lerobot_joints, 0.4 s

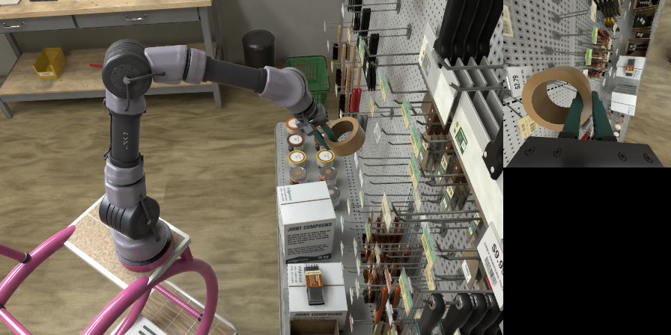R joints -3 14 -47 104 -6 43 -89, 677 -485 1127, 29 -41 -87, -48 72 -50, 16. Camera -145 -878 2035, 51 44 -74, 58 -81 -7
{"j1.pos": -3.4, "j2.pos": 13.7, "j3.pos": -47.4, "j4.pos": 104.5, "j5.pos": -6.1, "j6.pos": 43.0, "j7.pos": -89.0, "grip.pos": 20}

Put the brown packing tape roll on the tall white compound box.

{"j1.pos": 2.3, "j2.pos": 16.9, "j3.pos": -44.7, "j4.pos": 97.0, "j5.pos": -4.5, "j6.pos": 55.6, "j7.pos": -98.0, "grip.pos": 0}
